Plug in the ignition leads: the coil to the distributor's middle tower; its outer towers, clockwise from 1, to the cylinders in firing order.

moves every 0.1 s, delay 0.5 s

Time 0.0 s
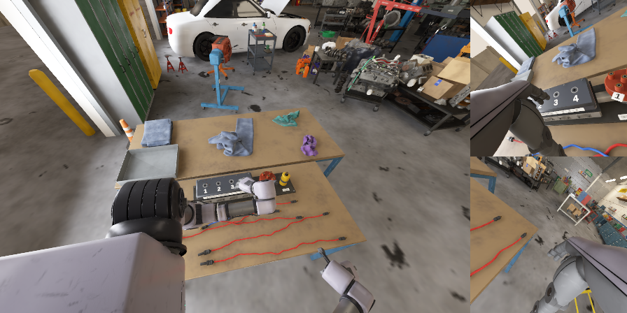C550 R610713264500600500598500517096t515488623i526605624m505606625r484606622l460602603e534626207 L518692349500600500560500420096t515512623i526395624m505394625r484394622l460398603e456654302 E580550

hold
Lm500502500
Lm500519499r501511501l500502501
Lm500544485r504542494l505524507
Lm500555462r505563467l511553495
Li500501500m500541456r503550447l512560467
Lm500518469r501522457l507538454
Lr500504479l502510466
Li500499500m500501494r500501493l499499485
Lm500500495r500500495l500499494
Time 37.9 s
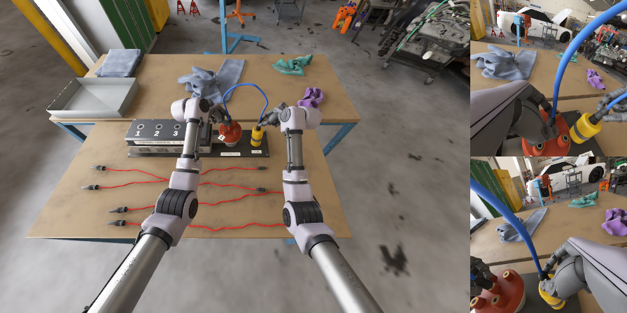C559 R530633372428569505526519595002t514535624i521558625m505545563r488543556l472540551e549621268 L492632373570571489501484401007t515470625i521441625m505457574r489460566l473463559e460611273 E500559

Lt501490498i499509497m500500497r500500497
Lm500500497r500500497l500500498
Lt502489497i499510496m500500497l500500498
Li499511496m500500497r500500497l500500498
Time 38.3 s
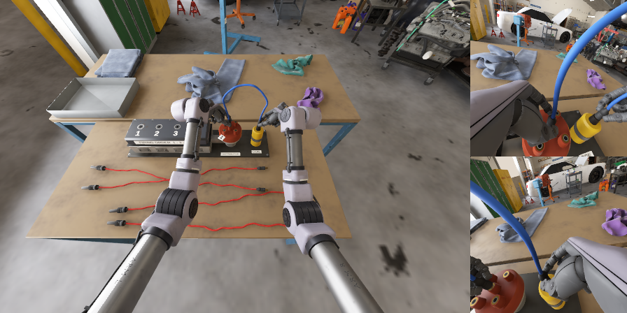C559 R530633372428569505526519595002t514535624i521558625m505545563r488543556l472540551e549621268 L492632373570571489501484401004t515468624i521443625m505456573r489460565l473463558e460611273 E500559

Lt502488497m500500497l500499498
Lt502488496m500500497r500499497l500499498
Lt502487496i499512495m500500497l500499498
Lm500500497r500499498l500499498
Li499513495m500499498r500499498
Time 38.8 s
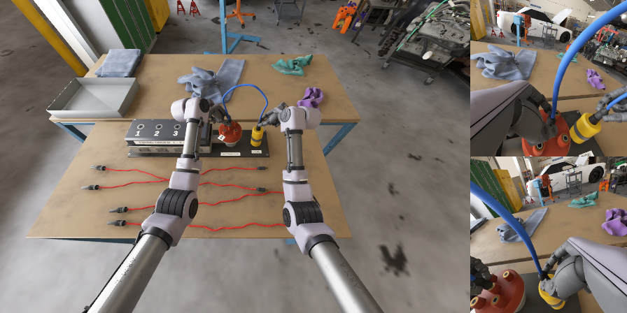C559 R530633372428569505526519595002t514535624i521558625m505545563r488543556l472540551e549621268 L492632373570571489501484401003t514468624i521443625m505456567r489460560l473463554e460611273 E500559

Lt502486496l500499499
Li499514494m500499499r500499499l500499499
L501502499t503479492i498520490r500499500
R499507498 L503504499t504475490i498523488
R499507497 L503505498t504474490i498524488
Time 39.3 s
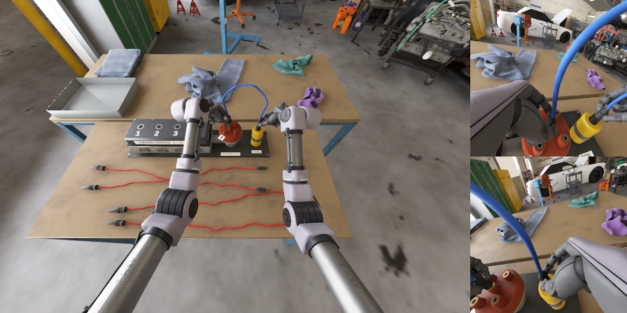C559 R530633372428569505526519595002t514535624i521558625m505545563r488543556l472540551e549621268 L492632373570571489501484401003t514467624i521443625m505456563r488458556l472461551e460611273 E500559

L502507497t505471488i498526486
R499507497 L501508497t506468485i498529483
L501508497t506467484i498529482
R499508496
hold
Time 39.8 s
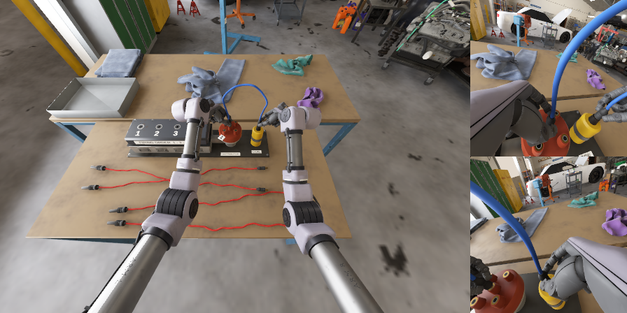C559 R530633372428569505526519595002t515535624i521558625m505545563r488543556l472540551e549621268 L493632373570571489501484401002t514467624i521444624m505455562r488457556l472460551e460611273 E500559

hold
R499507497 L501508497
L502508496
hold
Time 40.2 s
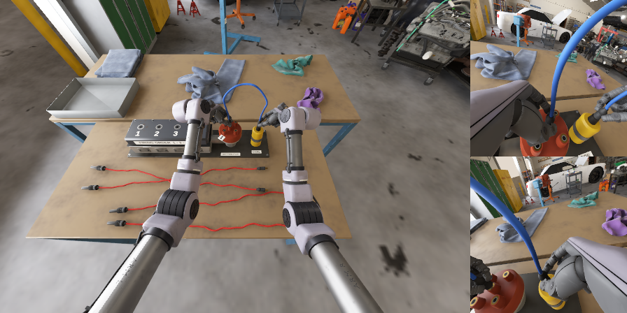C559 R529633372428569506526519595002t515535624i521558625m505545563r488543556l472540551e549621268 L493632373570571490501485401000t514465623i521445624m505455562r488457556l472460551e461611273 E500559

hold
hold
hold
hold
